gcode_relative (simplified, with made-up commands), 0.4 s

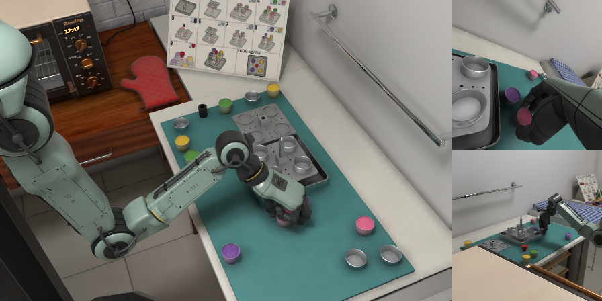R 575 69 846, 0 0 -100, 91 -41 0, 36, tips 19 27 149, 31 82 150, 8 82 151, -13 48 80. Camera 385 -657 1866, 5 69 -72, 99 -13 -6

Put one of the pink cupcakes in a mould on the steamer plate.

G91 G1 X-0.1 Y0.1 Z9.1 A0.0 B0.0 C0.0 S18.7
M100 (thumb) 1.0 9.3 -1.7
M100 (index) -1.0 -4.2 -0.9
M100 (middle) -0.2 -5.0 -1.8
M100 (ring) 0.0 0.3 -5.0
